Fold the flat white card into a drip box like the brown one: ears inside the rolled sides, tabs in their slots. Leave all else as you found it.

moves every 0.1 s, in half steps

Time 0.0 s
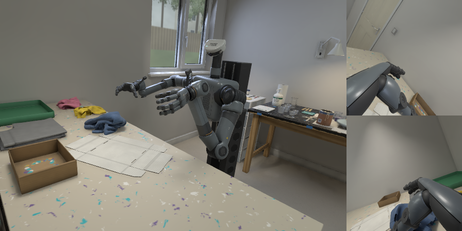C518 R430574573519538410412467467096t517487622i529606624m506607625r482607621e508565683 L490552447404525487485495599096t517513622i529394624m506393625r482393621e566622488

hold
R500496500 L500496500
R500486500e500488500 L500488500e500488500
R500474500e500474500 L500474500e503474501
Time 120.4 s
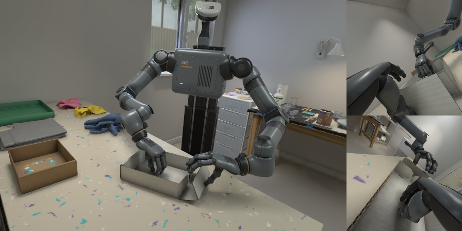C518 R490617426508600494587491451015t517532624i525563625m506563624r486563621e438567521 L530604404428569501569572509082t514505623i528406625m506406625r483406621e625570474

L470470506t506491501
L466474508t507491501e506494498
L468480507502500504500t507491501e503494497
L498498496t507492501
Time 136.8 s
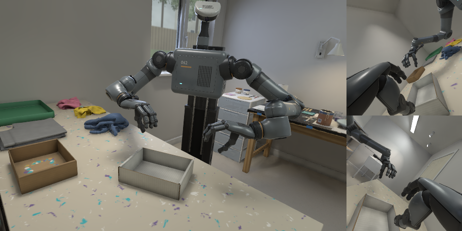C518 R480574431541582461560443443052t517513624i527581625m506581625r484581621e432569547 L543580417436577504577564496062t516493623i527414624m506414624r484414621e644556482

done
